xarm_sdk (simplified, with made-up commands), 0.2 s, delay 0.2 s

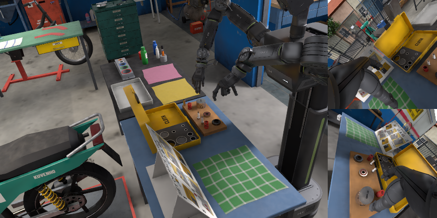R 403 -309 150, -1 0 -100, 71 71 0, 69, tips 13 -1 105, 20 79 105, 5 82 105, -8 33 56, -18 33 50. L 442 46 310, 0 0 -100, -98 18 0, 81, tips 13 11 103, 20 -89 104, 5 -89 105, -8 -34 56, -18 -33 51. Base. Camera 968 960 993, -20 -80 -57, -94 32 -12
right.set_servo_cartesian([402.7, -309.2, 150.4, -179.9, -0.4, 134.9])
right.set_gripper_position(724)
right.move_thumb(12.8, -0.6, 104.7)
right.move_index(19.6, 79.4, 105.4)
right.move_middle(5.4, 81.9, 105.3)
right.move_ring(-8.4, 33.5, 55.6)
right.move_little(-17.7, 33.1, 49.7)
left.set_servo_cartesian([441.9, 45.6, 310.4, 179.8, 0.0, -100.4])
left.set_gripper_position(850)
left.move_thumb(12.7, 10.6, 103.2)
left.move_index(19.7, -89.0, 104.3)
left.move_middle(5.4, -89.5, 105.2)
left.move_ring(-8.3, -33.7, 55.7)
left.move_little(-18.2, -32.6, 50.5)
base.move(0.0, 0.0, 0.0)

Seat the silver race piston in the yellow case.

right.set_servo_cartesian([401.7, -309.2, 112.1, -180.5, 0.1, 134.9])
right.set_gripper_position(737)
right.move_thumb(12.9, -1.9, 104.3)
right.move_index(19.6, 80.2, 105.6)
right.move_middle(5.4, 81.2, 105.3)
right.move_ring(-8.4, 34.5, 55.6)
right.move_little(-17.4, 33.2, 49.6)
left.set_servo_cartesian([496.6, 87.3, 235.1, 179.9, -0.1, -119.1])
left.move_thumb(12.6, 10.3, 103.3)
left.move_ring(-8.0, -33.8, 55.9)
left.move_little(-17.6, -32.6, 51.0)
base.move(0.2, -0.1, 0.0)
